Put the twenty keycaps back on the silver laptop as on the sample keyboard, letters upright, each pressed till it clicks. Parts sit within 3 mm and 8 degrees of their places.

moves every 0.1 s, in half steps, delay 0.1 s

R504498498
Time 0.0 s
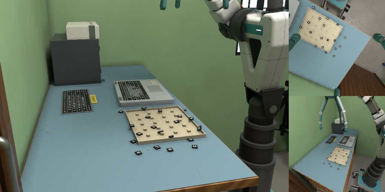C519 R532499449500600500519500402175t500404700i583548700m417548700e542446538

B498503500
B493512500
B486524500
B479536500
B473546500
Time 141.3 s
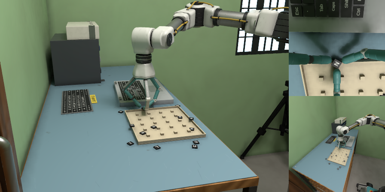C519 R502601507500600500594500467023t500482668i516509667m485509667e563510575

Rt500503500i498499500m502499500
Rt500505500i496498500m504498500
Rt500505500i496498500m504498500
Rt500505500i496497500m504497500
Rt500505500i496497500m504497500
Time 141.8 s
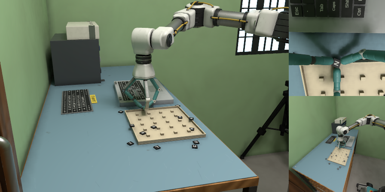C519 R502601507500600500594500467015t500487668i512507667m488507667e562510575

Rt500505500i496498500m504498500
Rt500501500i499500500m504498500
Rt500500499i500500499m504498500
Rm504498500
Rt500501499i499499499m500500499
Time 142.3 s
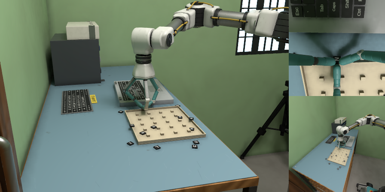C519 R502601507500600500594500467006t500490668i510506668m494504667e563510575

Rt500504498i496498498m502499498
Rt500503499m501499499
hold
hold
Rt500502499
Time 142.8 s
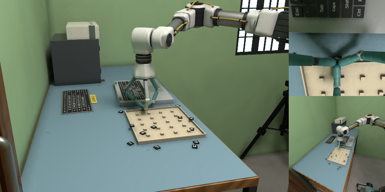C519 R502601507500600500594500467001t500492667i507505666m496502666e563510575

Ri499499500
Rt500499501i497498502m502499502
hold
Rt500497500i503502501m494504501
Rt500493500i509506500m487508500
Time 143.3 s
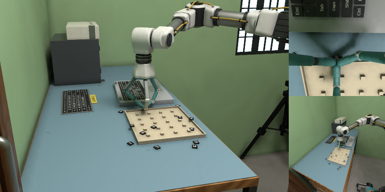C519 R502601507500600500594500467001t500491668i506503668m496501668e562510575

Rt500492500i510506500
Rt500494500i509505501
Ri504502501
Ri501500500
Ri499499500m501500500
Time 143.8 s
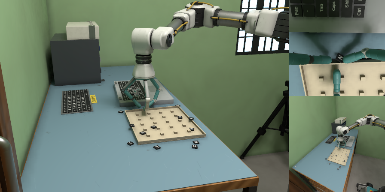C519 R502601507500600500594500467026t500482667i518510668m483509668e562510575

R502488498i498499500
R502478500
R503468506
R501466512e509488509
R501476510e504488504
hold
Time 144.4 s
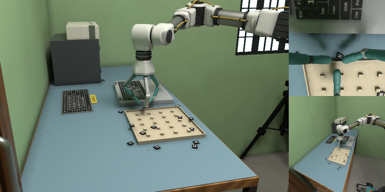C519 R502597508500600500594500467024t500482667i516509668m484509668e563509575

R502494500
hold
hold
hold
hold
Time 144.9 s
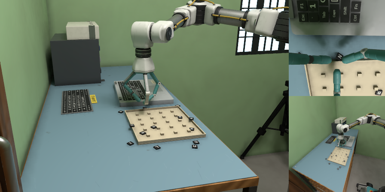C519 R502596509500600500594500467024t500482667i516509668m484509668e564508576

R527490483
R553484467500498500500
R585484446500494500500
R606490434500492500500
R618496425500492500500e500494498
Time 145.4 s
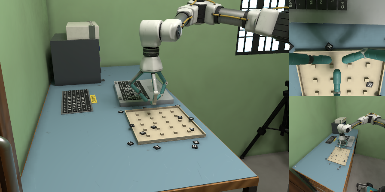C519 R511594503500600500595500469024t500482667i516509668m484509668e565507577

R621496422500494498500e495490492
R623496422500494498500e488490481
R620500425502494498500e481492474
R601506436500494498500
R574512453500496500500
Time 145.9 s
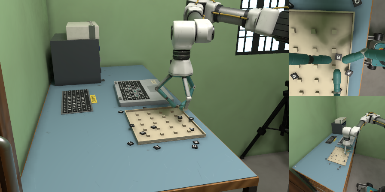C519 R537594487500600500596500473024t500482667i516509668m484509668e563505574

R544510474
R521506488500498498500
hold
hold
R502498498500500500500
